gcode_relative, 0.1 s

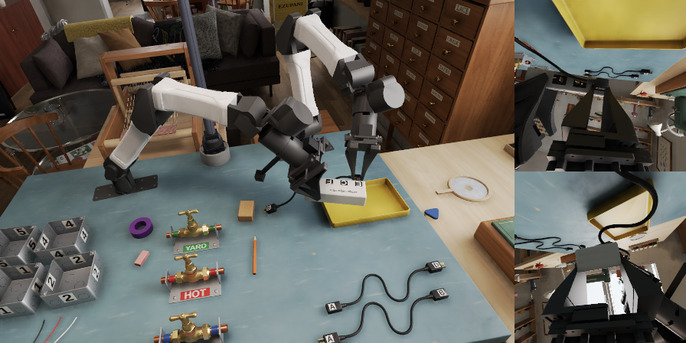R 377 215 901, 29 68 -68, -91 41 3, 56. L 374 324 903, 63 -32 -70, 44 90 -2, 17. Camera 906 -16 1432, -76 13 -63, 23 97 -8

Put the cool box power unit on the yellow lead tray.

T1 G91 G1 X-0.6 Y-0.9 Z-0.8 A-0.3 B0.2 C0.0 S45.6
T2 G91 G1 X0.3 Y-0.8 Z-1.3 A0.0 B0.4 C0.1 S7.3
